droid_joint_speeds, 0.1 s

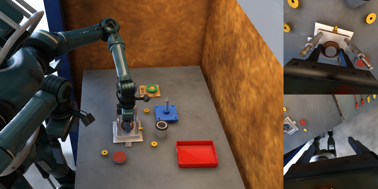R joints 132 53 -96 126 -53 98 -106, 299 -186 366, 0 0 -100, 0 -100 0, 110. L joints 86 52 -111 114 -102 69 -99, 389 216 49, 0 0 -100, 26 -96 0, 57. Torso joints 453. Base. Camera 610 -768 1105, -12 74 -66, 98 17 2

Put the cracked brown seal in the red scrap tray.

[0.00, 0.01, 0.00, 0.01, 0.00, 0.00, 0.00, 0.00, 0.12, 0.05, 0.06, 0.09, 0.11, 0.12, -0.01, 0.55, 0.000, 0.000, 0.000, 0.00]
